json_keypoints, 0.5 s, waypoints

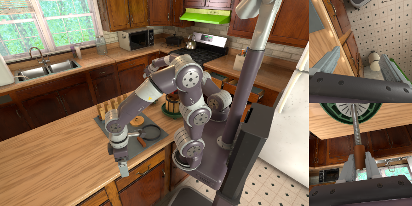R 747 -351 1170, 68 -17 -71, 24 97 0, 26. L 241 400 1205, 1 0 -100, -76 65 -1, 94. Base. Camera -120 641 1777, 51 -65 -57, -80 -60 -3
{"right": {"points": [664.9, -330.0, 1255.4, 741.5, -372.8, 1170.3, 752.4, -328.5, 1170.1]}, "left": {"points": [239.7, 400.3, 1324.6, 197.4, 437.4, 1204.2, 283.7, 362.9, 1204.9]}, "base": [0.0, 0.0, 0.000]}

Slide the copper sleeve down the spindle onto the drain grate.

{"right": {"points": [664.0, -329.7, 1183.2, 743.8, -360.1, 1098.2, 748.5, -340.7, 1098.1]}, "left": {"points": [239.8, 400.3, 1324.6, 197.5, 437.2, 1204.2, 283.8, 362.8, 1205.0]}, "base": [0.0, 0.2, 0.000]}
